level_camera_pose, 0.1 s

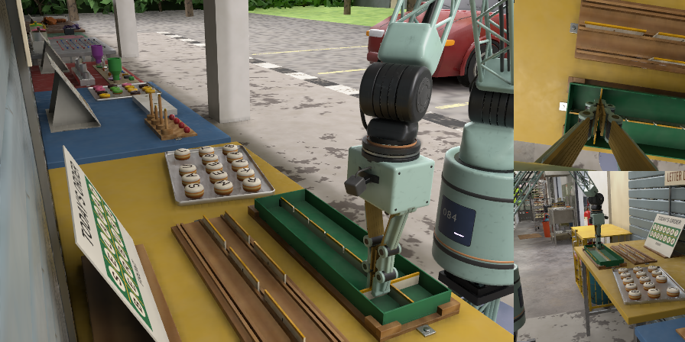R 210 494 727, 0 100 0, -43 0 90, 2. Camera 532, 0 36 93, 100 1 0
R553623432500600500457500590002

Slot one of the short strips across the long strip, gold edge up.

R553624432500600499457501590000
